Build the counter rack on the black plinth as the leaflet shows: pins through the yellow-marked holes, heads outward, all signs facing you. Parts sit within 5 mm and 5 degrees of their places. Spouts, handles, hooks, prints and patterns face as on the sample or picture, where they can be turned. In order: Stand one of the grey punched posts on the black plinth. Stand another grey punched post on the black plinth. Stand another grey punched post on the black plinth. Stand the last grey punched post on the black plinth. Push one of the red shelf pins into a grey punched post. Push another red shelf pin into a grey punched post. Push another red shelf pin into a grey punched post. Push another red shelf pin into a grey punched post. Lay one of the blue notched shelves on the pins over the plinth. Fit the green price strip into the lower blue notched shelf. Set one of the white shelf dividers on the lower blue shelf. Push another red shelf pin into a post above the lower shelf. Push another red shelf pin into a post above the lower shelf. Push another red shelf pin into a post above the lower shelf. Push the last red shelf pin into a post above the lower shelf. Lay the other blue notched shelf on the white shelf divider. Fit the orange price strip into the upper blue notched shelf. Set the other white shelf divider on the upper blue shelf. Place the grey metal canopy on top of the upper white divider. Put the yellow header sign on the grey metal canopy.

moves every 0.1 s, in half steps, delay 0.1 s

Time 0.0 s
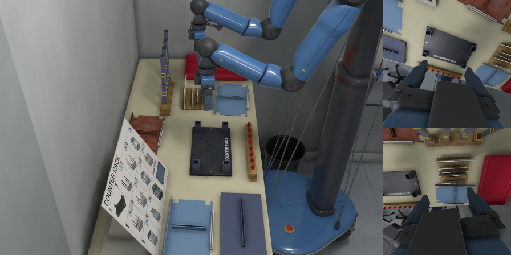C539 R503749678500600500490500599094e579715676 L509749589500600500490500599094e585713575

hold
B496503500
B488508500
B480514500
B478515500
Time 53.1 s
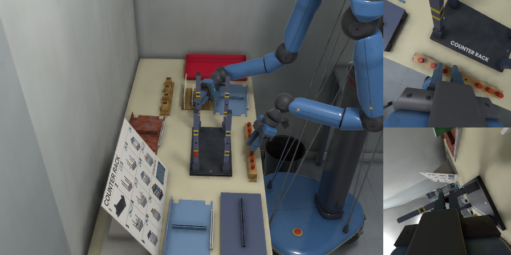C539 R500788639448514416526597500013e600743674 L554796576451587489478499598024e656739550

R502500483 L500532500
R499500480 L500528500500500500476
R498498472 L500518500
R500500467 L500508500
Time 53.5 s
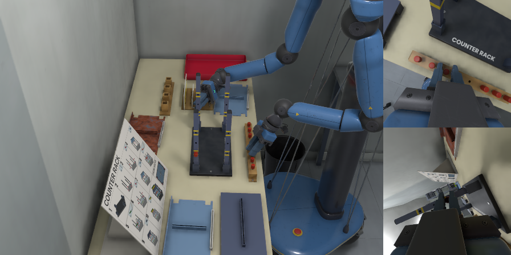C539 R500788634448514416526597500013e601743673 L554803576451587489478500598015e655739550

R500500470 L500504500
R500500479
R499500489
R500500497
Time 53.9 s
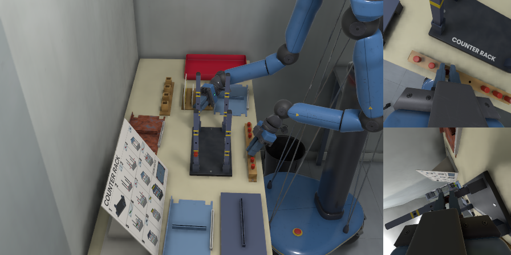C539 R500788629448514416526597500013e601743672 L554803576451586489478500598013e655739550

hold
hold
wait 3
R500500500500500500511
hold
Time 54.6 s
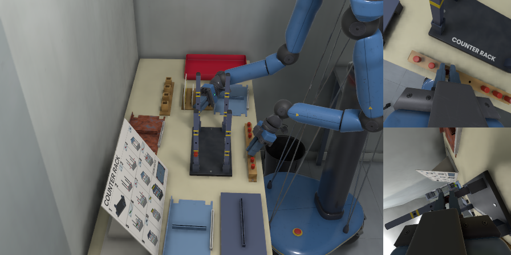C539 R500788629448514416526597500013e601743672 L554803576451586489478500598013e655739550

hold
hold
R499500501 L500502500
R499500513 L500490500
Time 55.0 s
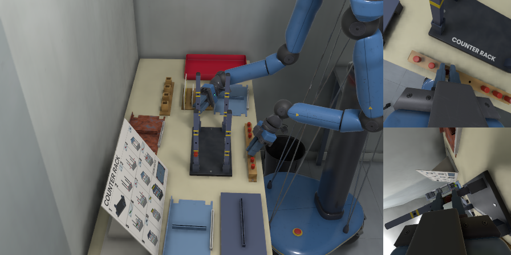C539 R500788629448514416526597500024e601743672 L554803576451586489478500598013e655739550

R500500524 L500476500
R504500525501498501500 L500466500
R512500519506496503500 L500462500
R526500513512494505500 L497470497506500500500
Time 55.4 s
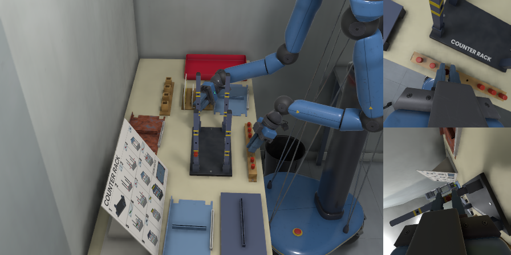C539 R501788634449515415525597502024e602743673 L554797576451587490478500598013e656739550

R540502506518490510500 L491482492514500499500
R550502501523486513500 L486490485524500500500
R558504501526484515500 L482492484530500500500
R561504504528482517500 L479492481533500500500
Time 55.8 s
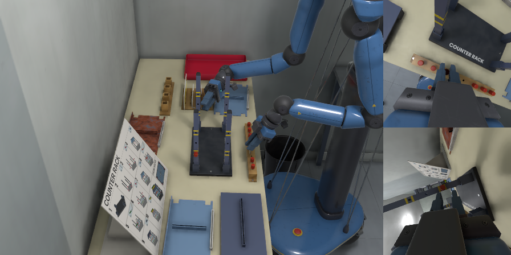C539 R510789635455524414517597518024e608744672 L552794574452588502478486597013e658738555

R561506504529482515500 L479492479535500499500
R561506504529484515500 L479494476537500498500
R561506504528484517500 L479496473537500498500
R559504499528482517500 L480496471535500499500
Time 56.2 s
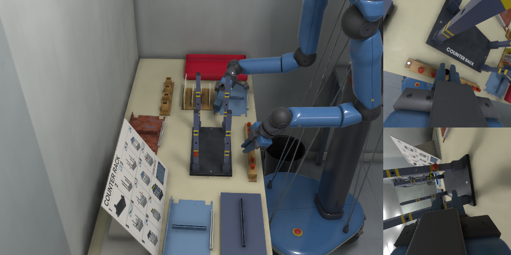C539 R524790636462538416501591540024e620744670 L547793569453584525478461589013e655740567

R555504495528482514500 L480496471535500499500
R551506491528482514500 L480496471537500498500
R546506485529482515500 L481496470537500498500
R541504478528484517500 L481496470535500497500
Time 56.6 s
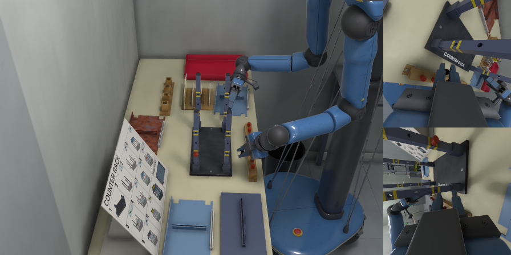C539 R536791634468552421484579559024e631743668 L543792563453574548477437575013e643743571

R538504475528484517500 L481494470534500498500
R534504471529484515500 L481494470535500499500
R529504467529484515500 L483494468537500498500
R526504462529484515500 L481494467537500498500
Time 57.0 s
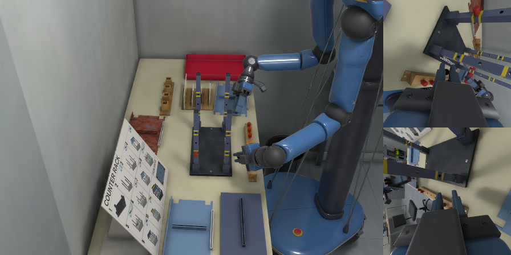C539 R544792628470565431467561572024e640741670 L538791556454558567477419554013e630744565

R523504459529484515500 L478494467534500498500
R520504456529484515500 L478494470534500498500
R520504456528484514500 L477496472537500498500
R520504456526484515500 L474496475537498498500
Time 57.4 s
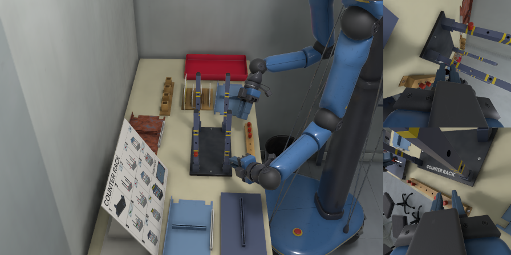C539 R550793618469578445450536579024e641740681 L533789548455535582475407526013e614743552

R517504457528484517500 L475494480534498498500
R519504458529482515500 L478494488528500498500
R519504461528484514500 L480496495523500499500
R517504466525486511500 L486498501514500499500
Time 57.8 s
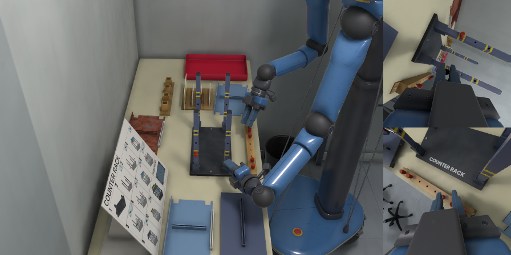C539 R554794608466584459437512577024e633741686 L528788545455516588474404504013e604739541

R514504472520488510500 L493500505507500501500
R509508481512494508500 L497500506
R505508491506496503500
hold
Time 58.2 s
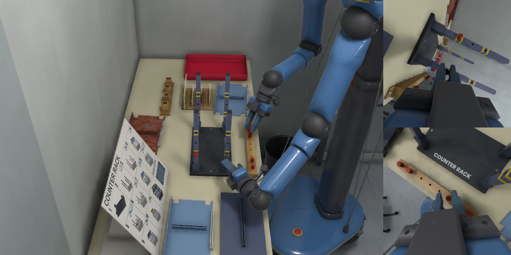C539 R556796604463586466433500574024e629742686 L527788545455513588474403501013e602738540

R500502500500500500500
hold
hold
hold
hold
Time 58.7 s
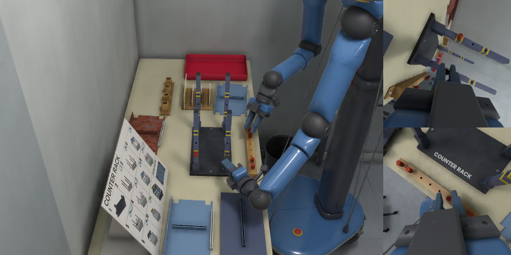C539 R556796604463586466432500574024e628742686 L527788546455513588474403501013e602738540

hold
R501512501 L500498506
R501526501 L502498513
R500532500 L502500518
R500530500500500500476 L503500521
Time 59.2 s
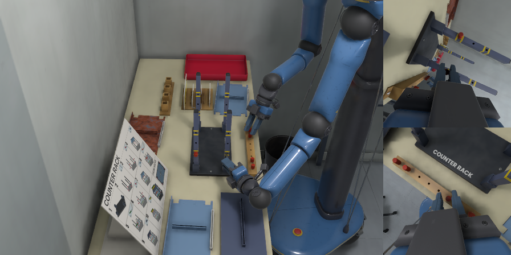C539 R556800604463586466432500574024e628742686 L527788547455513588474403501013e603739542

R500518500 L502500528
R500508500 L500500533
L502500528
L501500520
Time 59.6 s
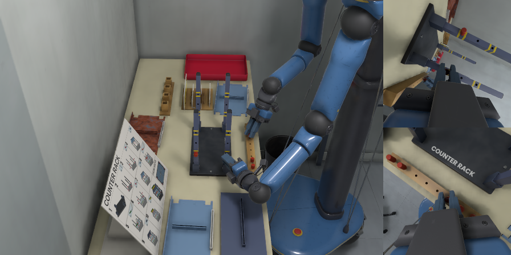C539 R556804604463586466432500574014e628742685 L527788554455513588474403501013e606740546

L501498511
hold
L500500500
hold
L500500500500500500511
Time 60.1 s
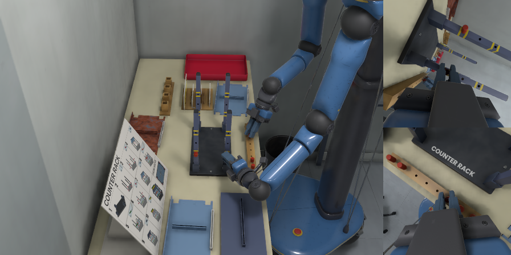C539 R556804604463586466432500574013e628742685 L527788556455513588474403501013e608741548

hold
hold
hold
R500498500 L500500497
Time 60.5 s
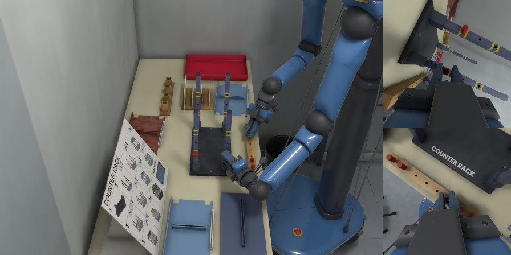C539 R556804604463586466432500574013e628742685 L527788556455513588474403501024e608741548

R500488500 L499500486
R500472500 L499500475
R500464500 L495500466494500500500
R499462501 L492504464490500502500
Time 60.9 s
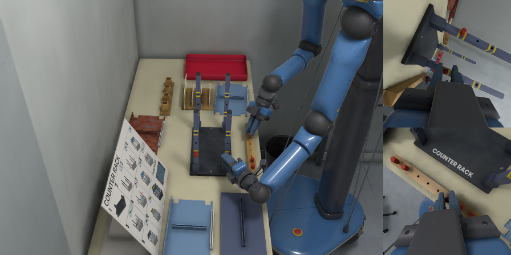C539 R556800604463587466432500574013e628742686 L527788552455513588474403502024e606740546

R496470504493502499500 L485506460480502504500
R491482508484504497500 L479510457472502507500
R484488512476506494500 L473512455466502508500
R480488517468508493500 L472514453464502508500
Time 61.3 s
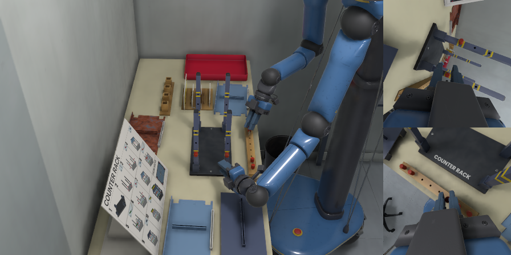C539 R555794605464584460434507575013e630742686 L523790542455526585479404518024e602738541

R480490520466510493500 L472514453462502509500
R480492522466510493500 L472514453462504509500
R480494528464510492500 L472512453462504509500
R482494529464510492500 L472512453464502508500
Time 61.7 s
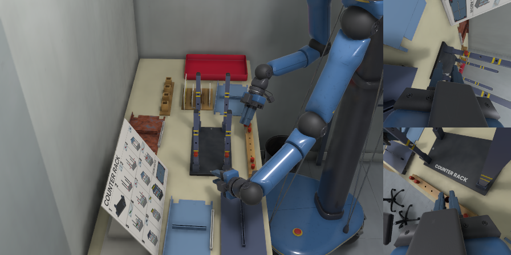C539 R549792611465571439441534573013e640740683 L516794530454549574487414549024e598736537

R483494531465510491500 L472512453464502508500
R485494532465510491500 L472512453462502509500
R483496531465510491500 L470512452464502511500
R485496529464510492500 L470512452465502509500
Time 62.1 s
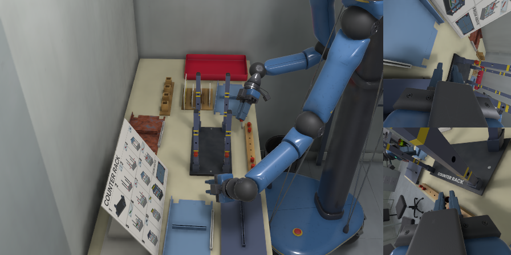C539 R546791617464557426449554567013e644740677 L510796521452563561493428569024e596735536

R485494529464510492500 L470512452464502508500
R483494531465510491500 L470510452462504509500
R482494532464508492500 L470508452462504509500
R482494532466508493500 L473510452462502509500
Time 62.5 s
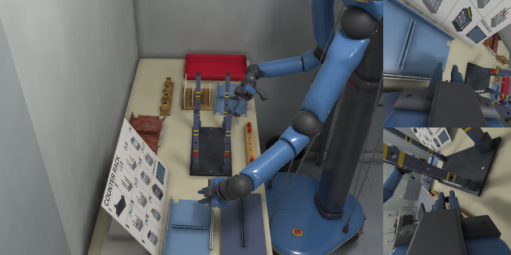C539 R543790624461537416457574552013e641741670 L503799510448574543500449586024e593733534

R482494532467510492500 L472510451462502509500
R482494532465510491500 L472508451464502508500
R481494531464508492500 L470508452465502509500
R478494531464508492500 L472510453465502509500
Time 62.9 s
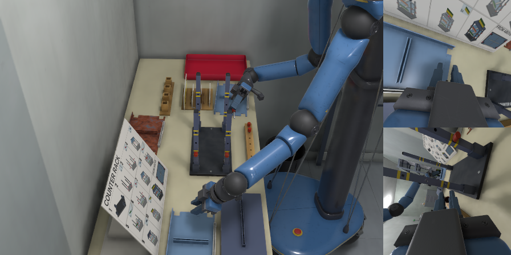C539 R539789632456516411465588533013e634742666 L497801499444579523505476597024e590732534

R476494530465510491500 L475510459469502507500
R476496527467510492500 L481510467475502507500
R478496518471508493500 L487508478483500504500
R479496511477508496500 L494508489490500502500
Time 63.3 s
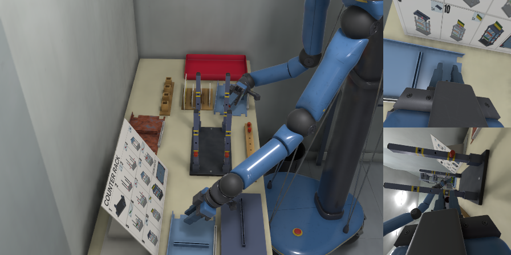C539 R533788638451495413472596510013e625744667 L492803491439579507507497600024e587730533

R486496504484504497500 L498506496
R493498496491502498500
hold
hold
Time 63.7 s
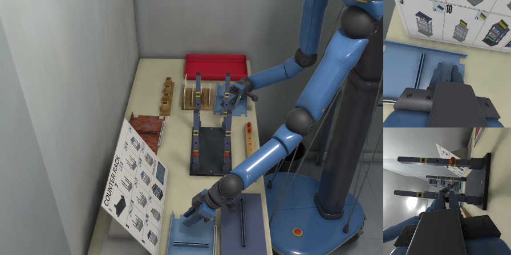C539 R530787638448487416475597501013e621744669 L491804490439579504507500600024e587729533

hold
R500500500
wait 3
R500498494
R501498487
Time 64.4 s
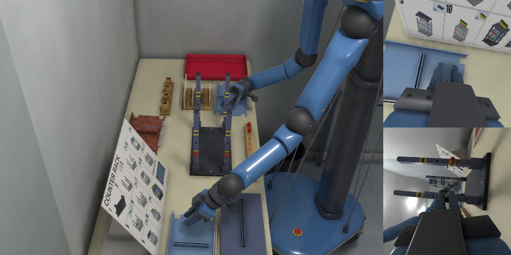C539 R530787638448487416475597501013e621744669 L491804490439579504507500600024e587729533

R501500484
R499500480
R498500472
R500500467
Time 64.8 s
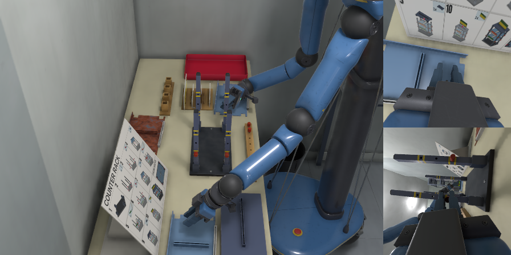C539 R530787634448487416475597501013e621744669 L491804490439579504507500600024e587729533

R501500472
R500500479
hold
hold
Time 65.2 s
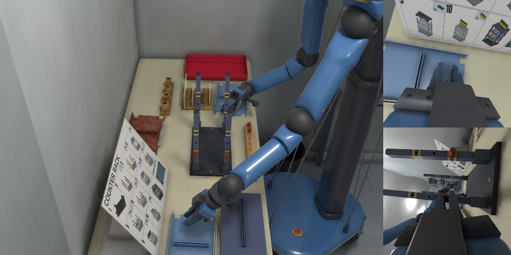C539 R530787628448487416475597501013e622744670 L491804490439579504507500600024e587729533

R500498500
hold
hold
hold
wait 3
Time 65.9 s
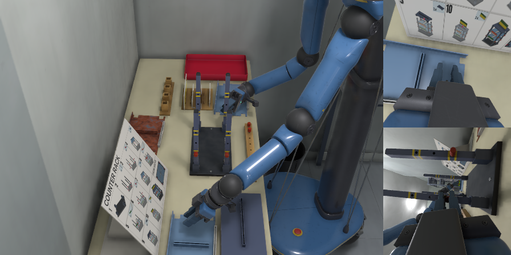C539 R530787628448487416475597501013e623744670 L491804490439579504507500600024e587729533

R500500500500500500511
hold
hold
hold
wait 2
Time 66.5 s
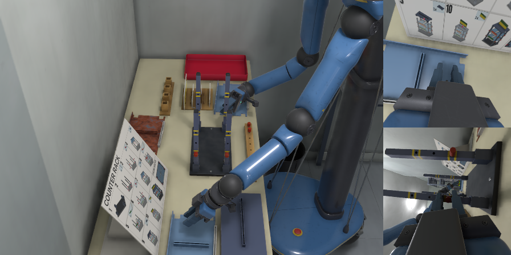C539 R530787628448487416475597501024e623744670 L491804490439579504507500600024e587729533

hold
R500500508 L501492496
R501500520 L502482489
R502494528 L504466474
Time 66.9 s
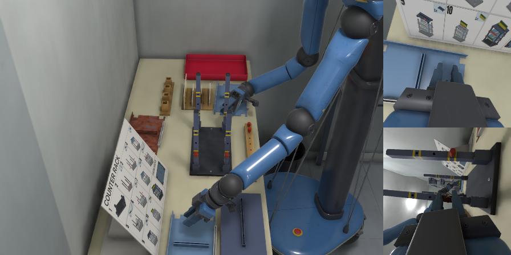C539 R530787629448487416475597501024e622744670 L491803489439579504507500600024e587729533

R502486531500496497500 L505448461
R503470532501490490500 L504434453500498500500
R506448535502486486500 L505426446
R509430535503482481500 L506430449
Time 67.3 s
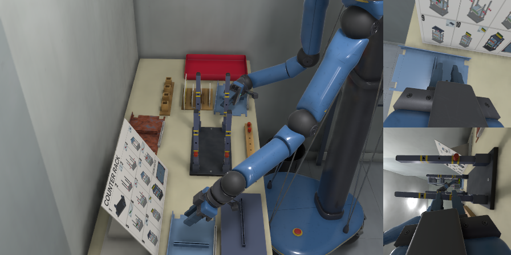C539 R531782637451490413480598501024e623744668 L492791480439579504506500600024e588729530

R510418533503478479500 L505444459
R508414534503476476500 L503462473
R508414534503476476500 L502478486
R507424531502478480500 L501490493
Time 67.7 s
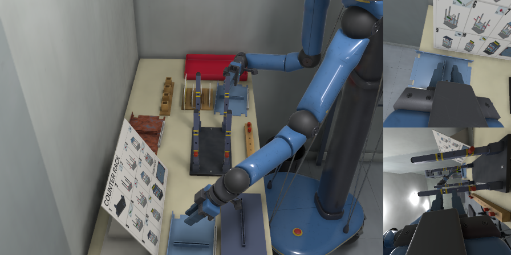C539 R533761645468502405499600502024e623744667 L493780472439579504506500600024e587726525

R507440522502482483500
R505458515501488487500 L500498500
R503474508498492493500
R502486504
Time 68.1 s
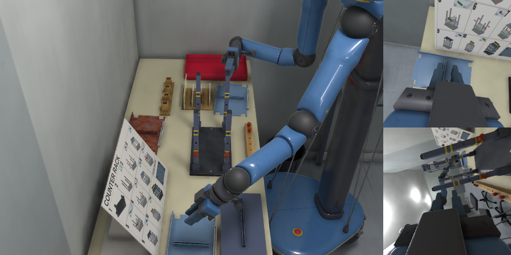C539 R534752649477505403509600503024e619744669 L493779472439579504506500600024e587726525

hold
hold
hold
R500506500e499506501 L500504500e499506499
R500518500e499518501 L500518500e499518499
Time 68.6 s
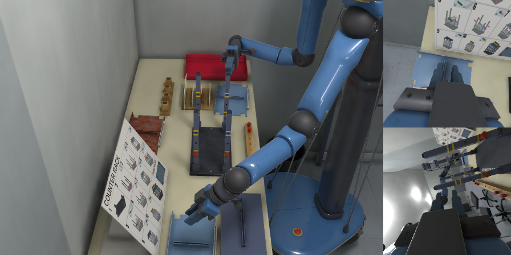C539 R534752649478505403509600503024e618745669 L493779472439579504506500600024e587726525

R500532500e499532501 L500532500e499532499
R500544500e499540501 L500544500e499538499
R500550500e499540501 L500550500e499540499
R500544500e499540501 L500544500e499538499
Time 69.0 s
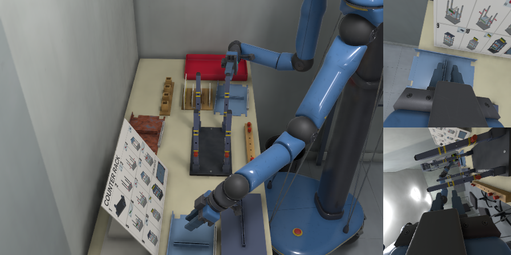C539 R534761649478504403509600503024e618753669 L493789472439579504506500600024e586734525

R500538500e500540500 L500538500e499538499
R500538500e500540500 L500538500e500538500
R500538500e500540500 L501538501e500540500
R500536500e500540500 L500536500e500540500
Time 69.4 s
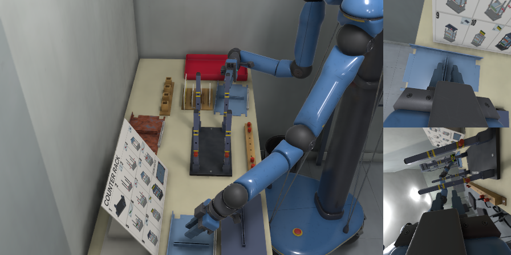C539 R534769649478504403509600503024e618759669 L493797472439579504506500600024e586740524

R500536500e500540500 L500536500e500540500
R501530501e500540500 L500528500e500540500
R501514501e500528500 L501514501e501528501
hold
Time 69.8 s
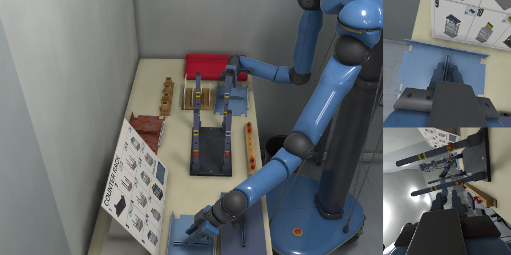C539 R534776649478505403509600503024e618768669 L493804472439579504506500600024e586749525

hold
hold
hold
L499508499
